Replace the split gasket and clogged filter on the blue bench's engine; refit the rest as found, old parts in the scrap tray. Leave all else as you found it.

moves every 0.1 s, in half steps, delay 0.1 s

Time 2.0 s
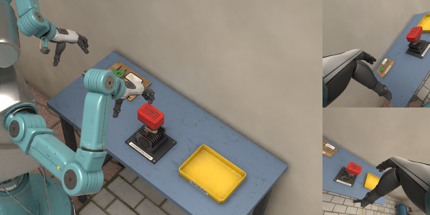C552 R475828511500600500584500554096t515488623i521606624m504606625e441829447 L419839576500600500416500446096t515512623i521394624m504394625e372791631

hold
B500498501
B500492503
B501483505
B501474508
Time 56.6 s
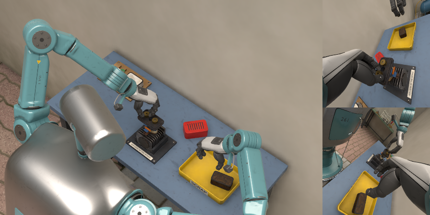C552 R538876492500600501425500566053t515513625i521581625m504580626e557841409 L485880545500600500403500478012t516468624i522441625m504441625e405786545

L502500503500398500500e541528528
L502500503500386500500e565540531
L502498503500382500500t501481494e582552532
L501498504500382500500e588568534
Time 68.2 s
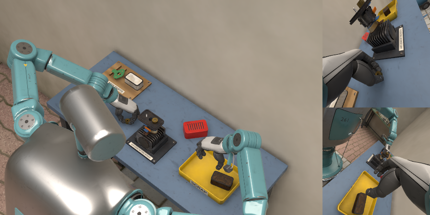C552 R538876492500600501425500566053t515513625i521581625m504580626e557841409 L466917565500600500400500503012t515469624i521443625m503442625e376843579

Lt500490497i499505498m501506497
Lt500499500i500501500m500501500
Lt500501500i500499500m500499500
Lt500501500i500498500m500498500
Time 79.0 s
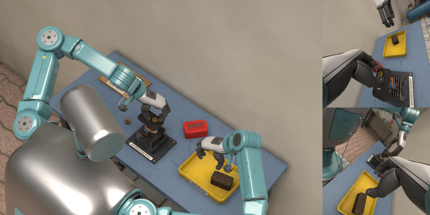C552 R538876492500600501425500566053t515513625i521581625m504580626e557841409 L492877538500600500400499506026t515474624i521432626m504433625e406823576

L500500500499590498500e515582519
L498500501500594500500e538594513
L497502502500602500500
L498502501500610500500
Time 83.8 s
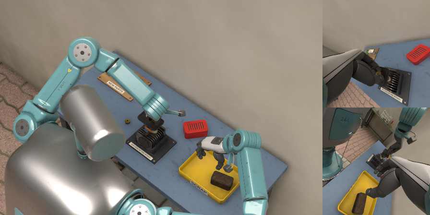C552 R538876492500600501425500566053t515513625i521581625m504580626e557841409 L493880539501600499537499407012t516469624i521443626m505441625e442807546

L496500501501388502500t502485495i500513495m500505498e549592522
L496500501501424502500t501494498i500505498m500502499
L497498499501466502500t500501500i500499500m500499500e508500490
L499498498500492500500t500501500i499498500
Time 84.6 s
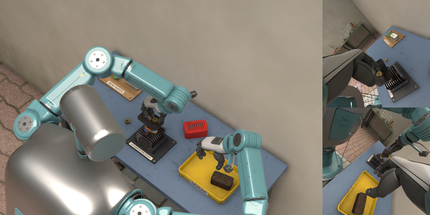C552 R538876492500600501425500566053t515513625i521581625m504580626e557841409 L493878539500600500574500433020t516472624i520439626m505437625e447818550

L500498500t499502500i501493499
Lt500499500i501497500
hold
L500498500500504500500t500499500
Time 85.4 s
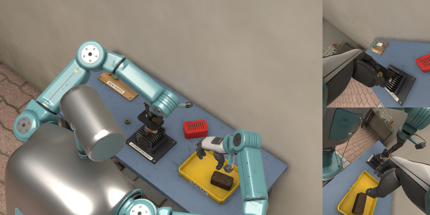C552 R538876492500600501425500566053t515513625i521581625m504580626e557841409 L493877539501600500526500403026t515474624i521433626m504433625e440809551

L501500497498616501500
L501500497498616501500
L501500497500616500500
L498500497500616500500
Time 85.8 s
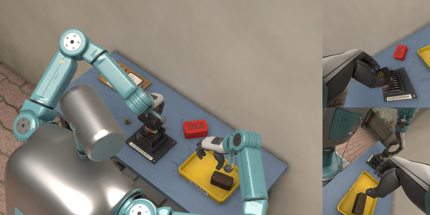C552 R538876492500600501425500566053t515513625i521581625m504580626e557841409 L493877539500600500453499412026t515474624i521433626m504433625e429810560

L498500497500616500500e410546563
L497500499498612501500
L498500501498606501500
L498500501498598501500
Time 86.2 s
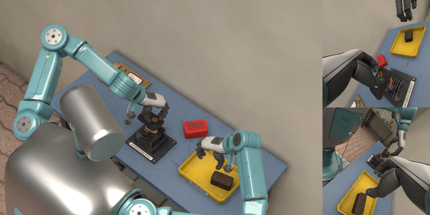C552 R538876492500600501425500566053t515513625i521581625m504580626e557841409 L492877538499600500401499485026t515474624i521433626m504433625e408822575

L501500502499594498500
L500500500499590498500e499566520
L500502500500590500500e524590518
L498502501501598502500
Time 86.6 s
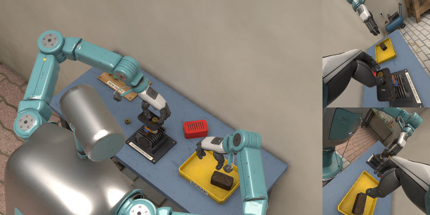C552 R538876492500600501425500566053t515513625i521581625m504580626e557841409 L492877538500600500413499549026t515474624i521433626m504433625e407836580

L497502502500606500500
L498500501500612500500
L498500501500616500500
L499500503500618500500e600502459
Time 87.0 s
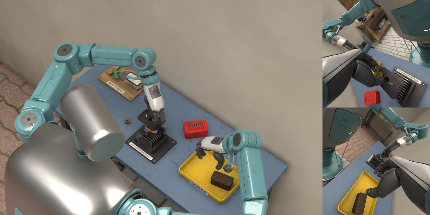C552 R538876492500600501425500566053t515513625i521581625m504580626e557841409 L492877538500600500465500594026t515474624i521433626m504433625e417844578

L499502503502618499500
L501500502502618499500e591464441
L501502502503618501500e577440436
L501500502504618499500e568422430
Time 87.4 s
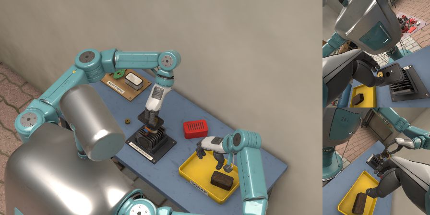C552 R538876492500600501425500566053t515513625i521581625m504580626e557841409 L492877539500600499548501588026t515474624i521433626m504433625e437843568

L501504502504618499500t500499500i500502500e552410424
L502508503504618499500t500495500i500506500m500505500e540414424
L501514504502616499500e524436440
L502512503500586500500t500495500i500506500m500505500e512466465
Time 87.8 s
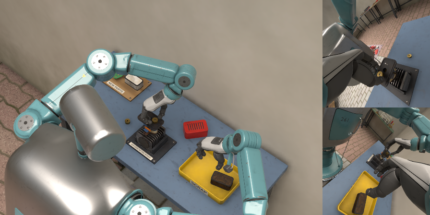C552 R538876492500600501425500566053t515513625i521581625m504580626e557841409 L492879539501600500599499510019t515471624i521437626m505436625e449823550

L501506502t500501500i500506500m500505500
L500504500500502500500i500506500m500505500
L500502500500484500500m500505500
L499500498500454500500t500497499i500503499m500500499
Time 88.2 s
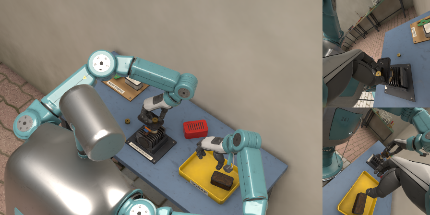C552 R538876492500600501425500566053t515513625i521581625m504580626e557841409 L492880539500600500600500499016t515472625i521442626m504441626e450822549

L501500497499416498500t500488497i499507497m500502498e484534537
L499502498499390498500t501481494i499511495m500504497
L499500498500382500500t502478493i499515494m500507497
L499498496501382502500
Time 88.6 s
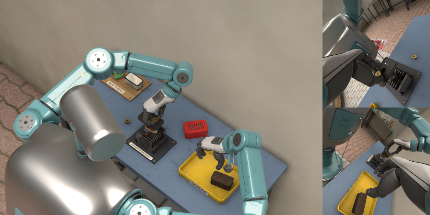C552 R538876492500600501425500566053t515513625i521581625m504580626e557841409 L492880539501600501576499565012t514469624i522443625m504440625e444828558

L499500496500382500500t504480494e422512567
L501500497499382498500m500507497e409518569
L502500499497382499500
L502498499498382501500e402480540
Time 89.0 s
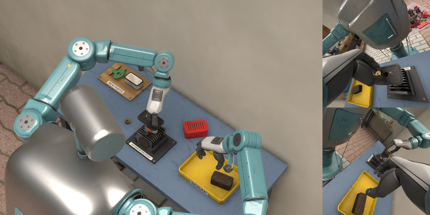C552 R538876492500600501425500566053t515513625i521581625m504580626e557841409 L492880538500600501500499600012t515469624i523444625m504441625e426830572

L502500499500382500500
L502500499500384500500e413438503
L503500501500386500500
L503500501500390500500e459384446
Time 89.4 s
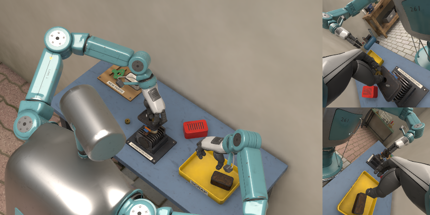C552 R538876492500600501425500566053t515513625i521581625m504580626e557841409 L492880538499600500425499566011t515469624i523444625m504440625e409817573

L504500499502396499500
L502500499502406499500
L501498502499428498500
L501498504499448498500
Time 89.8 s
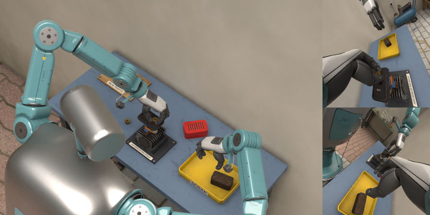C552 R538876492500600501425500566053t515513625i521581625m504580626e557841409 L493880537500600500400500506011t514468624i523445625m504440625e411790549

L501500504500460500500e530456412
L499500503501462502500e521476442
L499500503501462502500e514488464
L499500503503460501500t505482493m501509496e510494479
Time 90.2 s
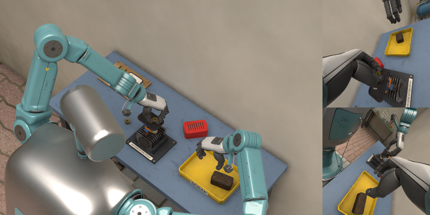C552 R538876492500600501425500566053t515513625i521581625m504580626e557841409 L493880538499600499403499478011t515468624i523444625m504440625e416783534

L501500504503440501500e513502494
L501500504500416500500e523512509
L501500504500398500500t503482494i497515494m501508497e540526524
L501500504503388501500e560540532
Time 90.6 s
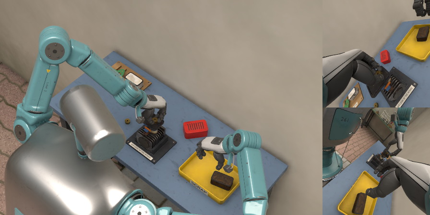C552 R538876492500600501425500566053t515513625i521581625m504580626e557841409 L493880538500600499422499437011t517468624i523443626m504441625e418784534

L501498504501382502500e575558539
L499498503500382500500e580574543
L497500502500382500500e579584541
L497498502500382500500e575592536
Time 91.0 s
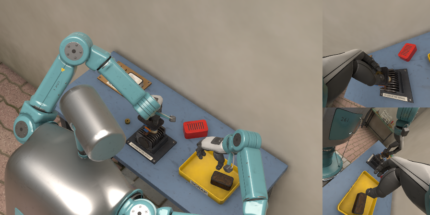C552 R538876492500600501425500566053t515513625i521581625m504580626e557841409 L493880539501600499508499400011t518468624i522444626m504441625e436800544

L496498501501382502500t501481494i498514494e568604536
L496500501501382502500e556604530
L496500501501406502500t500490497i499508497m500504498
L497498499500450500500t500500499i501500500m500501500e514516495
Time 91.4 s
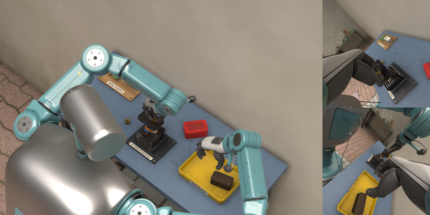C552 R538876492500600500425500566053t515513625i521581625m504580626e557841409 L493880539500600500577500437011t518469624i521443626m504441625e448819549

Lt500501500i500499500m500499500
L500496500500502500500t500501500i500498500m500498500
L500494500500514500500t500501500i499499500m500497500e496500505
L500490500502528499500t500502500i500498500m500497500
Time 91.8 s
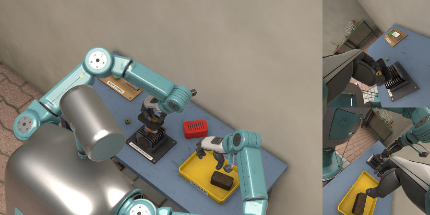C552 R538876492500600501425500566053t515513625i521581625m504580626e557841409 L493879539500600499581500441016t518471624i522440626m504439625e448818548

L498492501500528500500t499505500i500491499m500494500e491496508
L500494500t498504500i499491499e498500504
L501500502500504500500t498501500i499494499e499502503
L501500502e500500500
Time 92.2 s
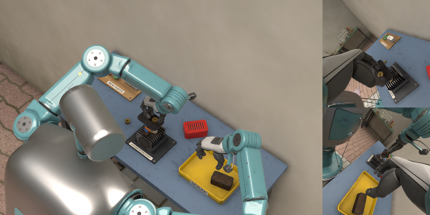C552 R538876492500600501425500566053t515513625i521581625m504580626e557841409 L493878539500600500571500430027t516475624i521432625m504433625e447818550

L500500500i500501500e498500501
hold
hold
L502498499500546500500e482470498
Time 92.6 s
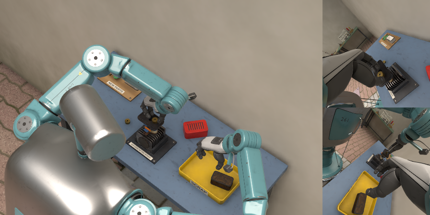C552 R538876492500600501425500566053t515513625i521581625m504580626e557841409 L492878539500600500571500429026t516474624i521433625m504433625e447818550

L503494501500594500500e457438498
L499494498500616500500e441444516
L499498498500618500500
L502500499500616500500
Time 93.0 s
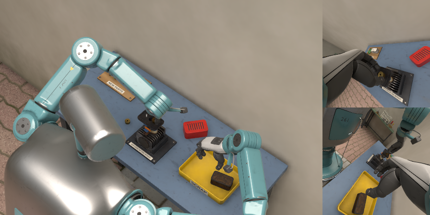C552 R538876492500600501425499566053t515513625i521581625m504580626e557841409 L493877539500600500502500400026t516474624i521433625m504433625e436809553

L501500497500616500500
L499500496500616500500
L498500497500616500500
L499500498498614501500e412548562
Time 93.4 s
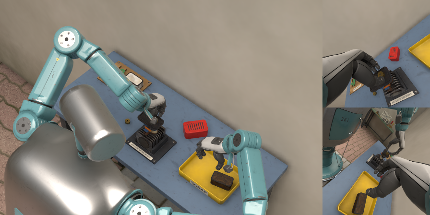C552 R538876492500600501425500566053t515513625i521581625m504580626e557841409 L493877538500600500426500433026t516474624i521433625m504433625e419814568

L497500499498612501500
L497500499500604500500e435550539
L498500501499598498500
L501500502498594501500
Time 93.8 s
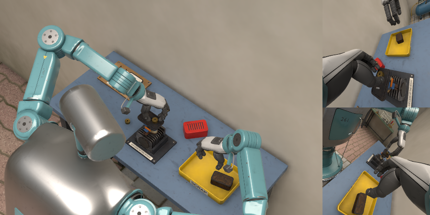C552 R538876492500600501425500566053t515513625i521581625m504580626e557841409 L492877538500600501400500495026t516474624i521433625m504433625e407822575

L501500502500590500500e502568521
L500500500500590500500e527594518
L497502502500598500500
L497502502500608500500
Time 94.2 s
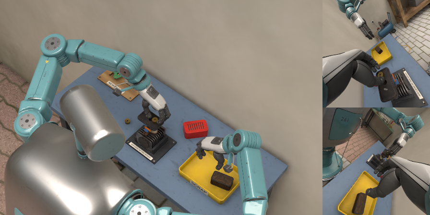C552 R538876492500600501425500566053t515513625i521581625m504580626e557841409 L492877538499600500424500566026t516474624i521433625m504433625e410841580

L498500501500614500500
L500500500500616500500
L501502502502618499500e597498458
L499502503503618501500
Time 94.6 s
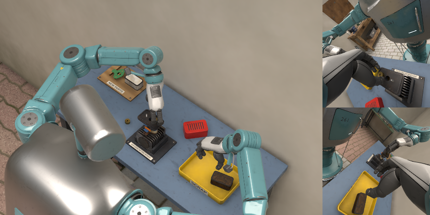C552 R538876492500600501425500566053t515513625i521581625m504580626e557841409 L492877539500600499498501600026t516474624i521433625m504433625e428846574

L498500501503618501500e591460441
L501500502503618501500e579438434
L502500503504618499500e564416427
L501504502504618499500t499499500m500501500e552402419
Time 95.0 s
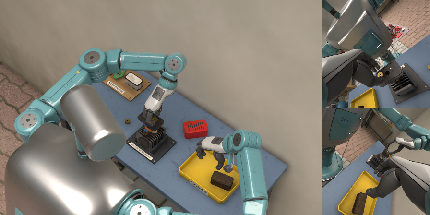C552 R538876492500600500425500566053t515513625i521581625m504580626e557841409 L492877539500600499567501574026t516474624i521433625m504433625e441839565

L502510503503618501500t499495500i500504500m500505500e539416423
L502514503500616500500e526446442
L501512502500582500500t500495500i500504500m500505500e510474472
Lt500501500i500504500m500505500e502490492
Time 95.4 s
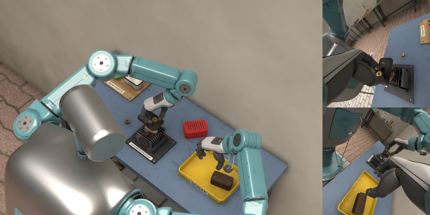C552 R538876492500600501425500566053t515513625i521581625m504580626e557841409 L492880539500600500600500500019t515471625i521436625m504437625e450823550

L500502500500498500500i500504500m500505500
L500500500500482500500i500504500m500505500
L500500500500450500500i500505500m500500499
L499500498500412500500i500505500m500500499e483534538
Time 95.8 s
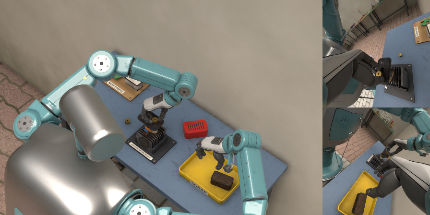C552 R538876492500600501425500566053t515513625i521581625m504580626e557841409 L492880539500600500599500511017t515473625i521441625m504441626e450823550

L499502498500388500500t500496499i500501499m500503499
L499502498500382500500t501488497i499505497m500506498
L501500497500382500500t502481495i499509496m500508498e433514565
L501500497500382500500t502479493i499512495m501509496e420522571
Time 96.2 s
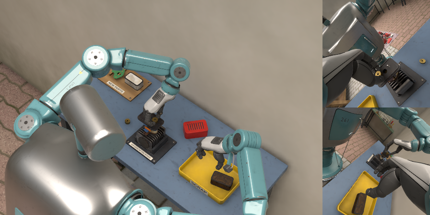C552 R538876492500600501425500566053t515513625i521581625m504580626e557841409 L492880539500600501559499581013t516470624i521442625m504441625e440828562

L501498497499382498500t501481494
L501498497499382498500t500483494i499511496m501509496
L502498499500382500500t500482494m500510496e398472538
L503498501500382500500
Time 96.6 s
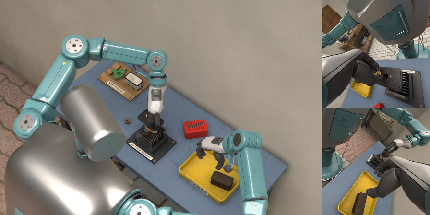C552 R538876492500600501425500566053t515513625i521581625m504580626e557841409 L492880538500600501477499597012t516469624i521443625m504441626e420828574

L503500501500382500500e413434501
L503500501499386498500e434408474
L503498501500392500500
L503500501500398500500e498352393
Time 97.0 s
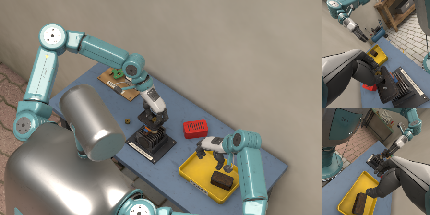C552 R538876492500600501425500566053t515513625i521581625m504580626e557841409 L492880538499600500413500548011t516469624i521443625m503441626e407810569

L501500502500408500500
L499498503502430499500t500482494i499509497
L499498506502452499500e531434389
L498498504500462500500t501481494i499510496e521468431
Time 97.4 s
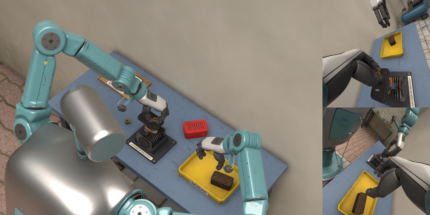C552 R538876492500600501425500566053t515513625i521581625m504580626e557841409 L493880538500600500400500501012t515469624i521443625m503441626e412788546

L498500504501464502500e516482453
L499500503501464502500t500482494m501511495e512488465
L499500503501464502500e508494480
L498500504501448502500e510500493
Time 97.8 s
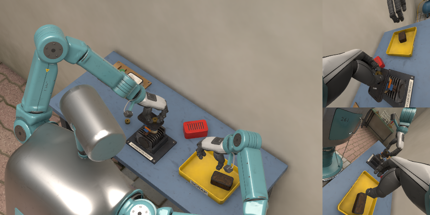C552 R538876492500600501425500566053t515513625i521581625m504580626e557841409 L493880538500600499403500476011t515468624i521443625m503441626e415783534

L499500506501420502500e520510508
L501500504502398499500e536524521
L499500506502388499500e556540532
L499500506501382502500e572554538
